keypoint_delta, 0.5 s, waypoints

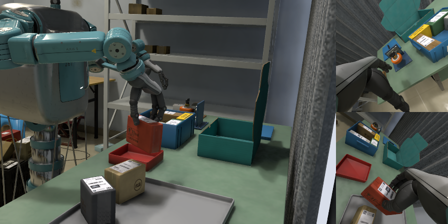R -50 226 863, -2 100 -4, 78 4 63, 37, tips 15 20 124, 21 72 125, 4 73 126. L -59 257 1664, 0 100 0, -98 0 22, 96, tips 15 12 123, 21 -106 124, 4 -106 125. Base. Camera 1229, 1 23 97, 100 -5 0

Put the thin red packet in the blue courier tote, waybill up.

R514501709478495520471502469t501513497i500492498m500495499 L500500500
